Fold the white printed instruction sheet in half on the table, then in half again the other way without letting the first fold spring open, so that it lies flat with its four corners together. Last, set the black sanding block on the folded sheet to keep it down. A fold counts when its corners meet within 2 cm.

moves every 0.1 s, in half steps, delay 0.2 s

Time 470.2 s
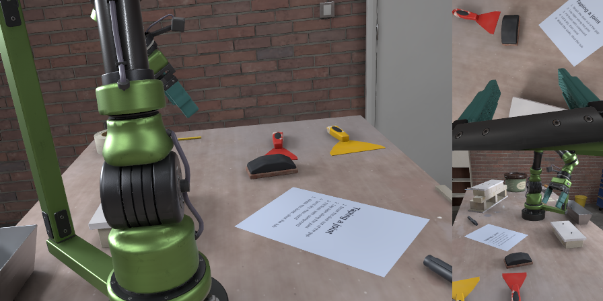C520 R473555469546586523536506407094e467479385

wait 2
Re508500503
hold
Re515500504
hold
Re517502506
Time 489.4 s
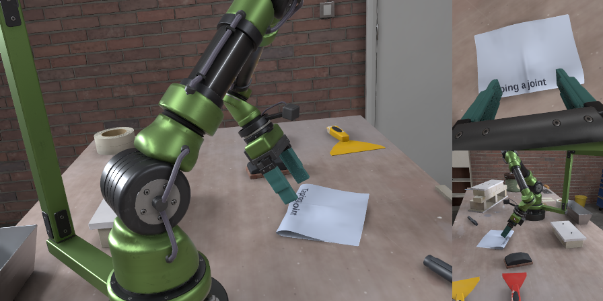C520 R526597448551583479461500408088e514500400

R504490499486500468500
R502492500488500471500
R500492500491500475500
R500494500494500483500
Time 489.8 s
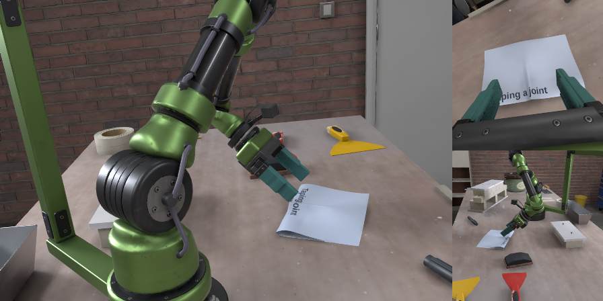C520 R527595447569566471461500408088e506502411

hold
hold
hold
R515510494e516508498
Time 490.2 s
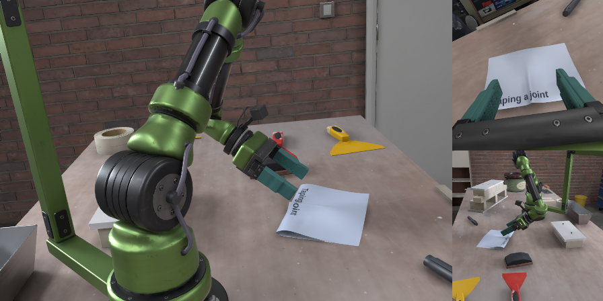C520 R527594447576557468461500408088e502504417

R531522488
R540536483
R540546483
R529544488
R512534496
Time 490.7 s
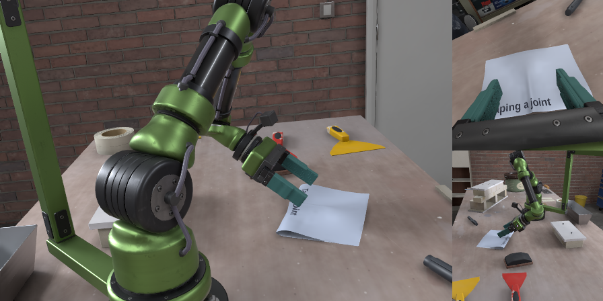C520 R532598445576557468461500408088e506506416

R500522502
R498512500
hold
R500504500
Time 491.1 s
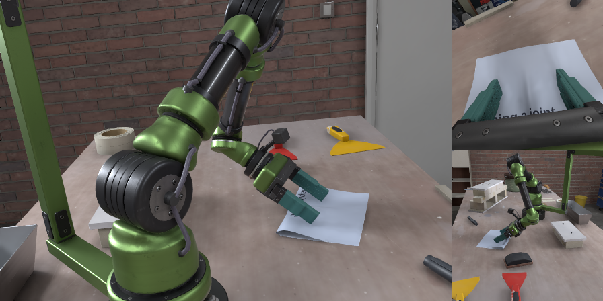C520 R536606444576557468461500408088e509511418

R500504500500500500490
hold
hold
hold
hold
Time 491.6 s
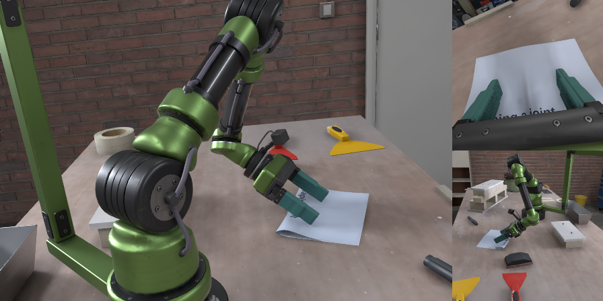C520 R536606444576557468461500408082e508511419

hold
R500504500500500502490
hold
hold
hold
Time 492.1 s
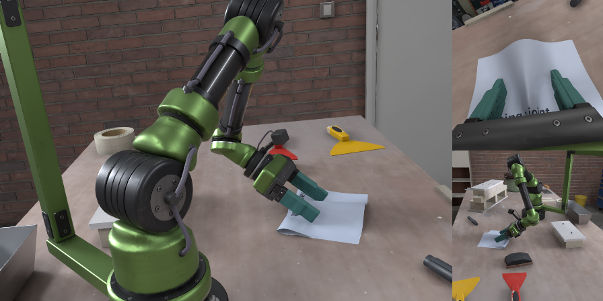C520 R536606444576557468461500408069e508511419

R500504498500500500490
R500504498500500500490
hold
hold
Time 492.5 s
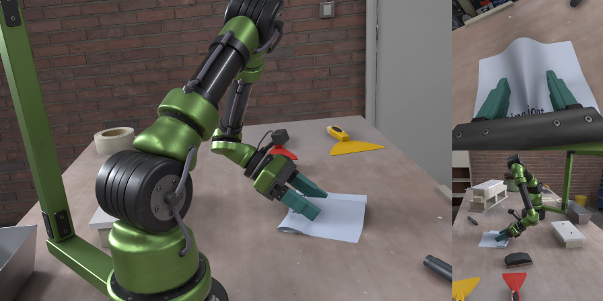C520 R536606444576556468461500408060e508511419

R498504500500500502490
R498504500500500502490
R500504500500498502490
hold
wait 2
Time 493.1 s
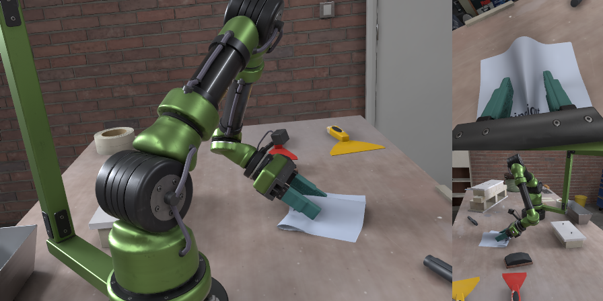C520 R536606444576557468461500408050e508511419

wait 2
R500500498500500502491
R500498498500500502490
R498494498500500500493
R498492500500500500490
R500490500500500500490
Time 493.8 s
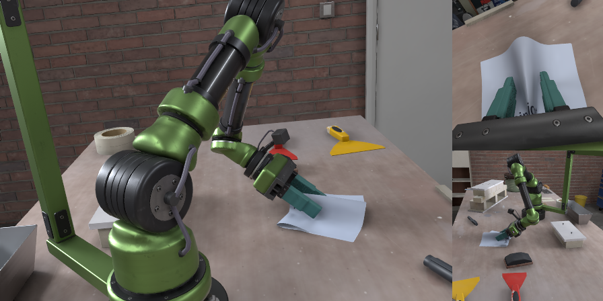C520 R536606444576557469462500408040e509511418

R500488500500500500490
R500486500500500500490e503494492
R500486500500500500490
R500486500500500500493
